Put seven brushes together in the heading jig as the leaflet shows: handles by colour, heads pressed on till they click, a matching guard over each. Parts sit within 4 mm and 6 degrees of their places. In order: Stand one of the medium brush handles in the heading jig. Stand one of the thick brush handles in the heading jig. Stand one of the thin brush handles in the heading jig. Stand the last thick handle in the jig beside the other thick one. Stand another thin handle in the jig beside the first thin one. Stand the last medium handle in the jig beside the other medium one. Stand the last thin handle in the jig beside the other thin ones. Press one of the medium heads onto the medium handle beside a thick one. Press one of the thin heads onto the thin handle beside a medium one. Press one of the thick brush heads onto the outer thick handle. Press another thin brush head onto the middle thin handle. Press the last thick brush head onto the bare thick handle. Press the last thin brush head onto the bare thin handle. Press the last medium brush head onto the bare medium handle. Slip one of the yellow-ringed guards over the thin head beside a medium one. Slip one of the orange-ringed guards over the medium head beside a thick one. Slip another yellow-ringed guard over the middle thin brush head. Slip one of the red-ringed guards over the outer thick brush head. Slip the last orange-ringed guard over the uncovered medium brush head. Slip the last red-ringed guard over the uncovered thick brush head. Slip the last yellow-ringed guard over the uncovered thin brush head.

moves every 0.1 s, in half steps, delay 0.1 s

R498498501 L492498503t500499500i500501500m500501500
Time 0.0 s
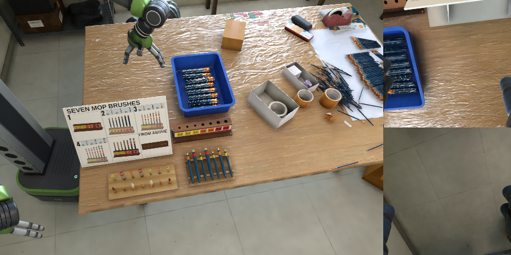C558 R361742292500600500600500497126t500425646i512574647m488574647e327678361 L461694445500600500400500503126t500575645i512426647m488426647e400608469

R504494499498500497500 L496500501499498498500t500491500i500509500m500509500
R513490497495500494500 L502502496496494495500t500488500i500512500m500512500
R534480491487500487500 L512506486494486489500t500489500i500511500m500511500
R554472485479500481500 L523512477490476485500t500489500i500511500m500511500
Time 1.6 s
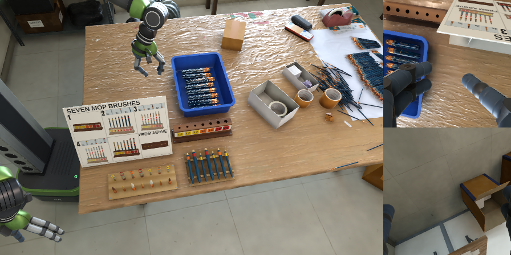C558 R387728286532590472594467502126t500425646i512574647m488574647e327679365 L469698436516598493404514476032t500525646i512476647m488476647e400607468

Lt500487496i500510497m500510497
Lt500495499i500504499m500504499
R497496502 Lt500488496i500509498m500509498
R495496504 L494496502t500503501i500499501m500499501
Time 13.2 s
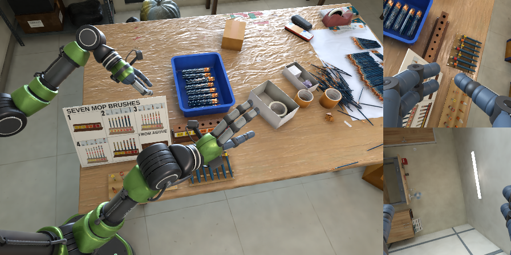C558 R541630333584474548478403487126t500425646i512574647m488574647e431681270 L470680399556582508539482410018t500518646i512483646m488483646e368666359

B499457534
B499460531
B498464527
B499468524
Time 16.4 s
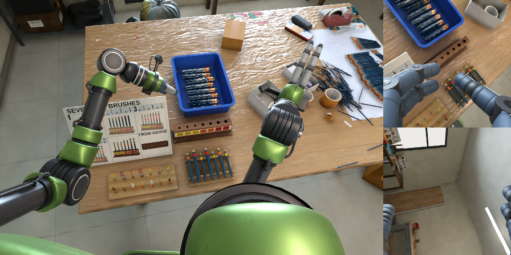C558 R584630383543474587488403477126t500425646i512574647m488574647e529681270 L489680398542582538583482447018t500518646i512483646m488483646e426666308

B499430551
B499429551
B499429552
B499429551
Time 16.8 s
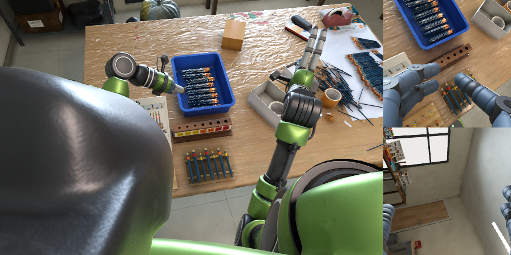C558 R591630398530474592492403475126t500425646i512574647m488574647e552681278 L494680399536582544590482459018t500518646i512483646m488483646e445666301

B499430551
B499430550
B499431550
B499433549
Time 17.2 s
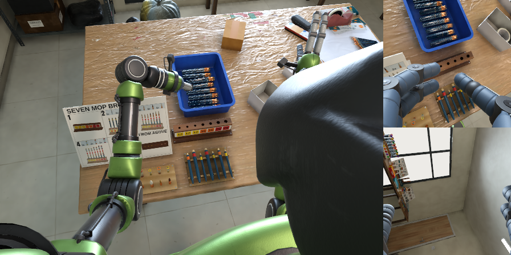C558 R595630414516474595496403474126t500425646i512574647m488574647e573681290 L499680401529582549595482473018t500518646i512483646m488483646e465666297

B499435548
B499436546
B499438544
B499441543
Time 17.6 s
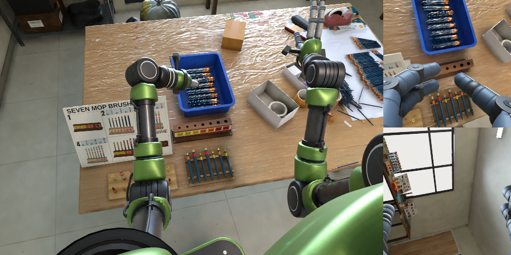C558 R596630430503474597499403474126t500425646i512574647m488574647e592681304 L503680404523582552597482486018t500518646i512483646m488483646e483666296

B499444541
B498447539
B498450536
B498453534
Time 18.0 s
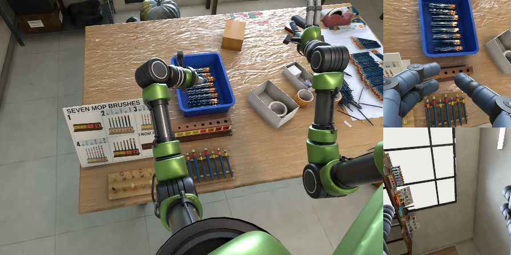C558 R596630443492474596502403474126t500425646i512574647m488574647e606681317 L506680407516582555598482497018t500518646i512483646m488483646e499666297

B499456532
B499460529
B499464526
B499469523
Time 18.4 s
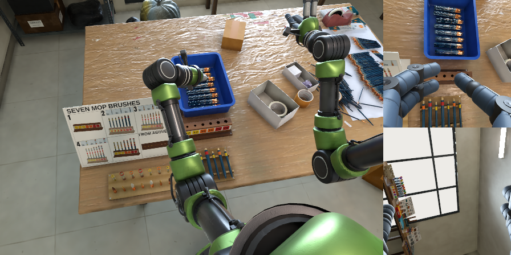C558 R595630453483474595505403474126t500425646i512574647m488574647e616681329 L508680409511582556598482506018t500518646i512483646m488483646e512666299

B499473520
B499477516
B499481513
B499486510
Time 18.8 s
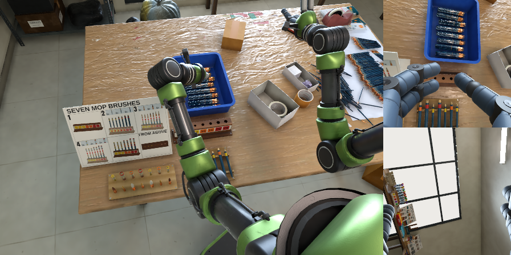C558 R593630460477474594506403475126t500425646i512574647m488574647e622681337 L510680411508582556598482512018t500518646i512483646m488483646e519666301

B499491507
B499495504
hold
hold
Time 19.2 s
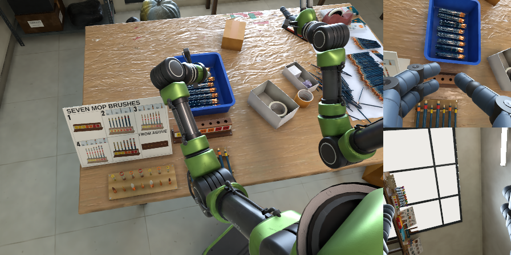C558 R593630463475474593507403475126t500425646i512574647m488574647e624681340 L510680411507582557597482514018t500518646i512483646m488483646e522666302

hold
hold
hold
hold
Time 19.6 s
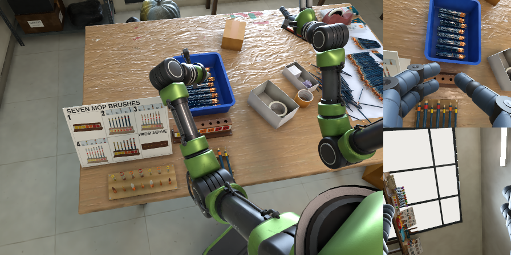C558 R592630462475474593507403475126t500425646i512574647m488574647e624681340 L510680411507582557597482514018t500518646i512483646m488483646e522666302

R500504497 L500504497
R499512496e498514501 L499514496e498514501
R499526496e500528503 L499526496e498528501
R499540496e498544504 L499540496e498542504
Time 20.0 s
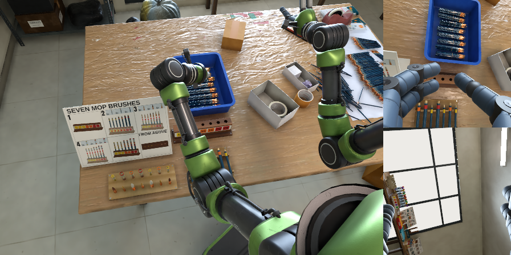C558 R592630462475474593507403475126t500425646i512574647m488574647e625681340 L510681411507582557597482514018t500518646i512483646m488483646e523667302

R500550497e500552503 L500550497e498550501
R500562497e500556497 L500562497e500556500
R500566497e501558494 L500566497e500558500
R499562496e500558497 L500562497e500558500
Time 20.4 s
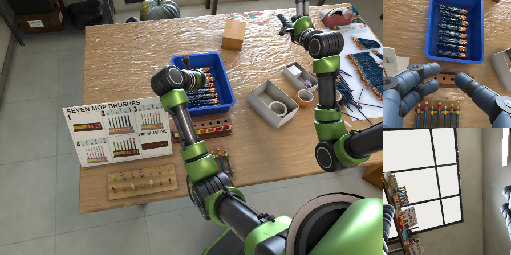C558 R592638462475474593507403475126t500425646i512574647m488574647e625689340 L510689411507582557597482514018t500518646i512483646m488483646e523674302

R501558494e500558500 L500558497e498556501
R499554496e500558503 L500554497e498556501
R500556497e500558503 L500556497e498556501
R500556497e498558501 L500556497e498556501
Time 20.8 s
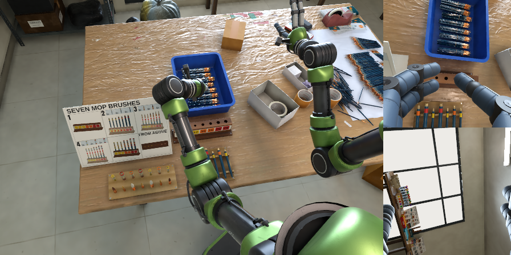C558 R592648462475474593507403475126t500425646i512574647m488574647e625698339 L510699411507582557597482514018t500518646i512483646m488483646e523684301

R500556497e500556503 L500554497e498556501
R500556497e498556501 L500556497e498556501
R500552497e500556503 L500554497e498554501
R500554497e498556501 L500556497e498554501
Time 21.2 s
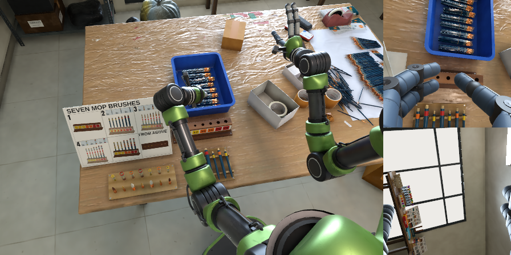C558 R592657462475474593507403475126t500425646i512574647m488574647e625707339 L510708411507582557597482514018t500518646i512483646m488483646e523693301

R500552497e500556503 L500552497e498554501
R500554497e498556501 L500554497e498554501
R499554496e498556501 L500554497e498554501
R499554496e498556501 L500554497e498554501
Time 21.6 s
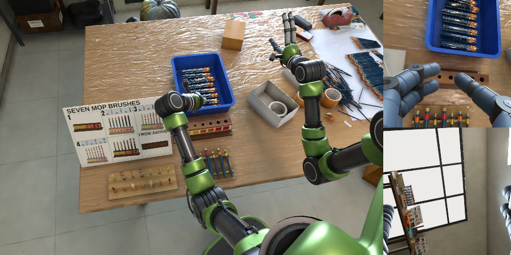C558 R592666462475474593507403475126t500425646i512574647m488574647e625716339 L510717411507582557597482514018t500518646i512483646m488483646e523702301

R499552496e500556503 L500554497e498554501
R500552497e500556503 L500554497e498554501
R500552497e500556503 L500552497e498554501
R500552497e500556503 L500552497e498554501
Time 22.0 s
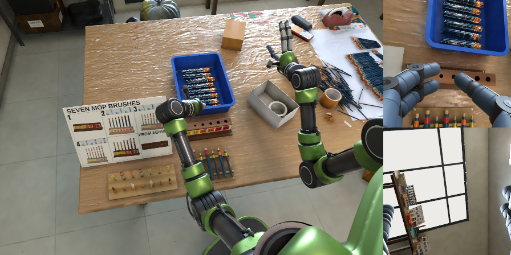C558 R592675462475474593507403475126t500425646i512574647m488574647e625725339 L510726411507582557597482514018t500518646i512483646m488483646e523710301

R500554497e500556503 L500554497e498554501
R500550497e498556504 L500550497e497554502
R500544497e497554510 L499544498e497552505
R500532497e497544510 L499532498e497542505
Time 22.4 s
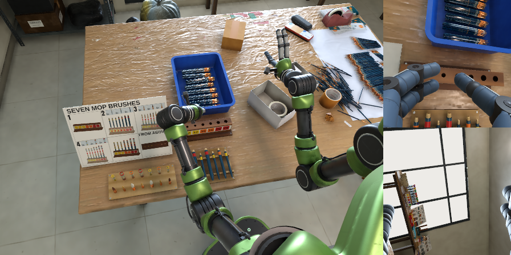C558 R592684462475474593507403475126t500425646i512574647m488574647e625734339 L510735411507582557597482514018t500518646i512483646m488483646e523719301

R500518497e498528507 Le498526504
L500508497
hold
hold
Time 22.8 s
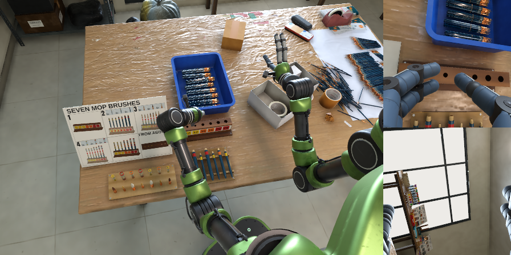C558 R592688462475474593507403475126t500425646i512574647m488574647e624740341 L510739411507582557597482514018t500518646i512483646m488483646e522725302

B499502499
B494511493
B487525484
B480537475
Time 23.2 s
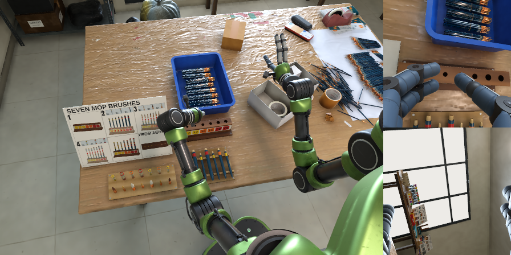C558 R593689462476474594507403475126t500425646i512574647m488574647e624740339 L511739411507582556598483514018t500518646i512483646m488483646e522725301

B477543472
R497492487 B478541474
B483531481
B492515490
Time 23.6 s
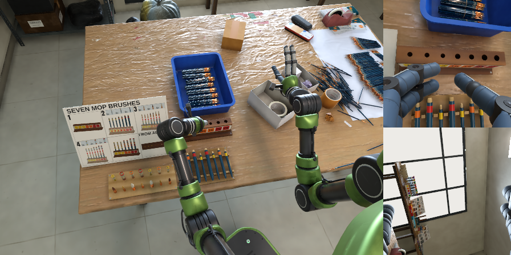C558 R599687443482474595505404474126t500425646i512574647m488574647e622740320 L513738398511582556598482507018t500518646i512483646m488483646e517725289

hold
hold
hold
hold
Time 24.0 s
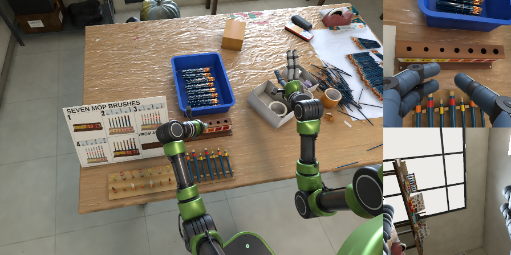C558 R601689441484474595504403475126t500425646i512574647m488574647e621740316 L514739398512582556598482505018t500518646i512483646m488483646e516725288

hold
hold
hold
hold
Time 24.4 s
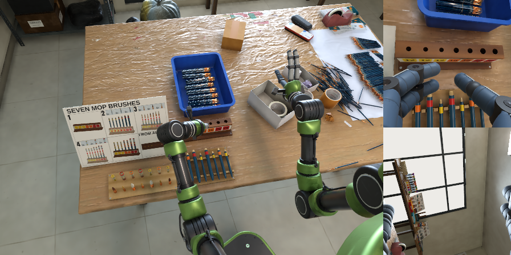C558 R601688440484474595504403474126t500425646i512574647m488574647e621740316 L514739396512582556598482505018t500518646i512483646m488483646e516725287

hold
L500498497
hold
hold
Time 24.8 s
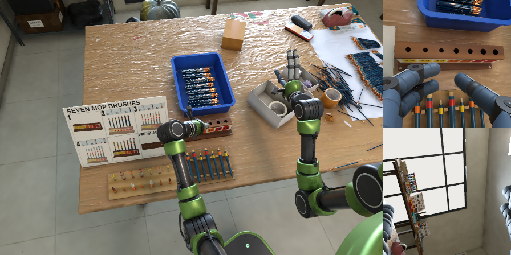C558 R601688440484474595504403474126t500425646i512574647m488574647e621740316 L514739397512582556598482505018t500518646i512483646m488483646e516725287

hold
L495506491496500498500
L492516483492502493500
L484534467483504488500
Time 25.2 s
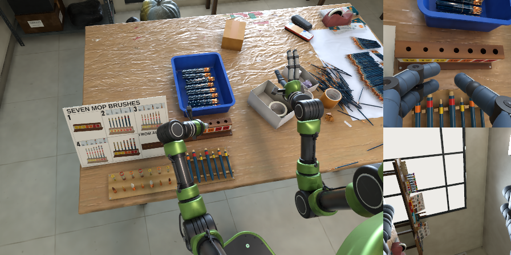C558 R601688440484474595504403474126t500425646i512574647m488574647e621740316 L514739397512582556598482505018t500518646i512483646m488483646e516725287

L476550453475504481500
L467564442469506476500
L465572436465506472500
L462576433462506471500
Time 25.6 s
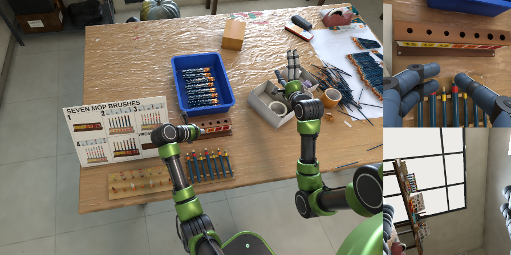C558 R601688440484474595504403474126t500425646i512574647m488574647e621740316 L511746391520587546597475505018t500518646i512483646m488483646e513725286

L464576432461506470500
L464578432461506470500
L467576432462508471500
L473574440467506475500
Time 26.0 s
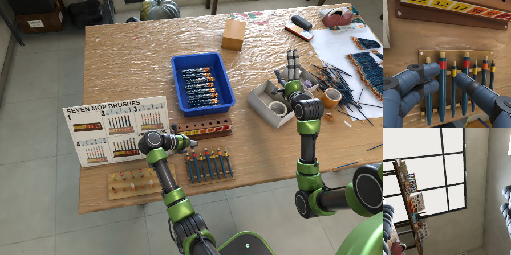C558 R601688440484474595504403474126t500425646i512574647m488574647e621740316 L506759380536589526591460509018t500518646i512483646m488483646e508723286

L481568451472506481500
L491554466482504487500
L499538480489502493500
L504522489
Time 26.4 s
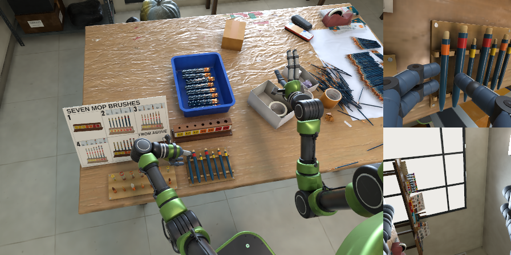C558 R601688440484474595504403474126t500425646i512574647m488574647e621740316 L502770371548587510586451513018t500518646i512483646m488483646e503720288

L503510495497500500500
hold
hold
hold
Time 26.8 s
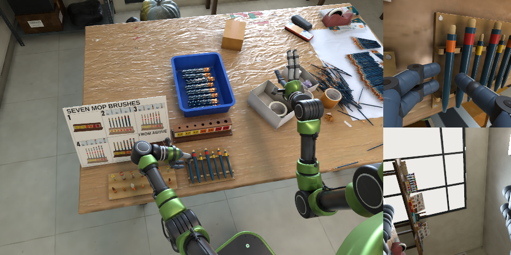C558 R601688440484474595504403474126t500425646i512574647m488574647e621740316 L503773370549587508585450514018t500518646i512483646m488483646e503720289

hold
hold
L502498499
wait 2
L503502500
L506506501
L512514498
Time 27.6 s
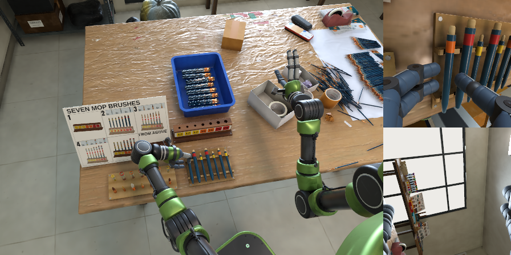C558 R601688440484474595504403474126t500425646i512574647m488574647e621740316 L503773370549587508585450514018t500518646i512483646m488483646e503720289

L516522498500498500500
L520528497
L522530498
L517524499
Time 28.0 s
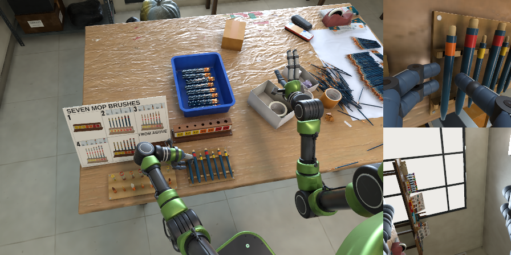C558 R601688440484474595504403474126t500425646i512574647m488574647e621740316 L506777371549587508585450515018t500518646i512483646m488483646e504720289

L513518500
hold
hold
L503500498
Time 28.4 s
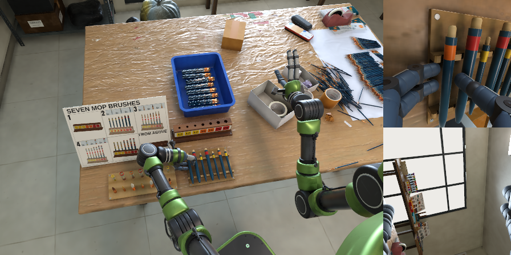C558 R601688440484474595504403474126t500425646i512574647m488574647e621740316 L507780371549587508585450515018t500518646i512483646m488483646e505720289

hold
hold
L500498497
hold
hold
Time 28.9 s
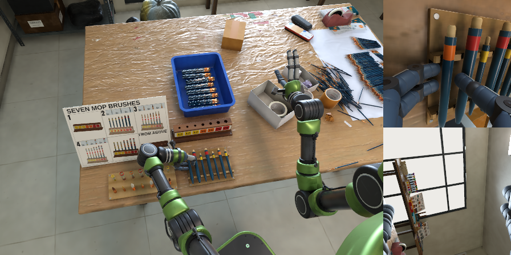C558 R601688440484474595504403474126t500425646i512574647m488574647e621740316 L508780371549587508585450515018t500518646i512483646m488483646e505720289

Lt500495500i500504501m500504501
hold
Lt500494500i500505500m500505500
Lt500494500i500506500m500506500
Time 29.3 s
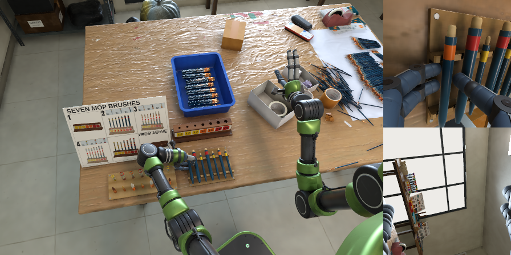C558 R601688440484474595504403474126t500425646i512574647m488574647e621740316 L508780371549587508585450515012t500514646i512485647m488485647e505720289

Lt500497499i500503499m500503499
Lt500494497i500505498m500505498
Lt500490494i500508496m500508496
Lt500488494i500509496m500509496
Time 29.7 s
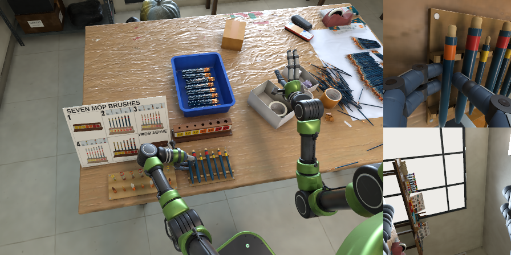C558 R601688440484474595504403474126t500425646i512574647m488574647e621740316 L508780371549587508585450515010t500513646i512487647m488487647e505720289

L500494497i500509496m500509496
L500486497t500489496
L503474500504498502500
L508458507508496504500
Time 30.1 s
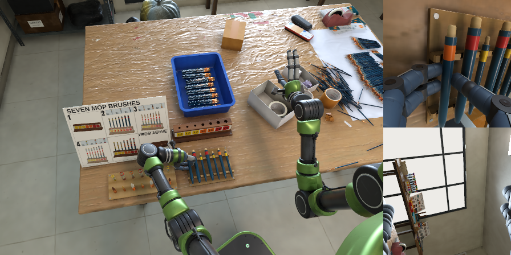C558 R601688440484474595504403474126t500425646i512574647m488574647e621740316 L508779371549587508585450515008t500512645i512487647m488487647e505721289

L517448515517494509500
L527440524528492513500
L538440531536488517500
L543438535541486519500
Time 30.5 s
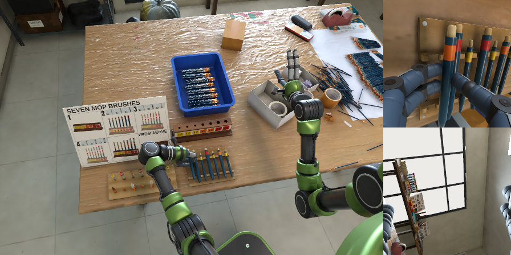C558 R601688440484474595504403474126t500425646i512574647m488574647e621740316 L509773373545588516587453514008t500512645i512487647m488487647e508724285

L545438538545486521500
L545440538545486521500
L545442541546486522500
L545442541545484521500
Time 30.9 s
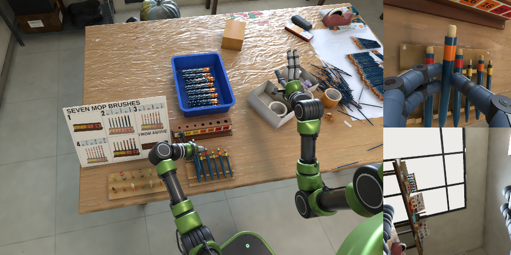C558 R601688440484474595504403474126t500425646i512574647m488574647e621740316 L516763380533586539591460510008t500512645i512487647m488487647e515730277

L545442541546484522500
L544446539546484522500
L541452539546486522500
L537458540546486522500
